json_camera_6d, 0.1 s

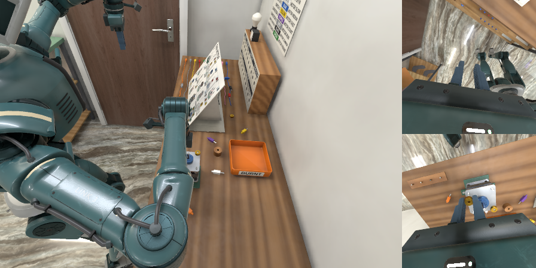R -76 81 652, -6 68 73, 4 -73 69, 18. L -326 -371 827, -6 69 72, 23 71 -67, 23. Base. Camera 687, 7 -69 -72
{"right": {"position": [-0.076, 0.081, 0.652], "rotation": [-0.997, -0.070, -0.023, 0.035, -0.726, 0.687], "gripper": 0.018}, "left": {"position": [-0.326, -0.371, 0.827], "rotation": [0.973, -0.126, 0.195, 0.225, 0.712, -0.665], "gripper": 0.023}, "base": [0.000, 0.000, 0.000]}

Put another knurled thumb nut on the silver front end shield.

{"right": {"position": [-0.077, 0.085, 0.657], "rotation": [-0.997, -0.072, -0.021, 0.038, -0.725, 0.687], "gripper": 0.009}, "left": {"position": [-0.326, -0.371, 0.827], "rotation": [0.973, -0.126, 0.195, 0.225, 0.712, -0.665], "gripper": 0.023}, "base": [0.000, 0.000, 0.000]}
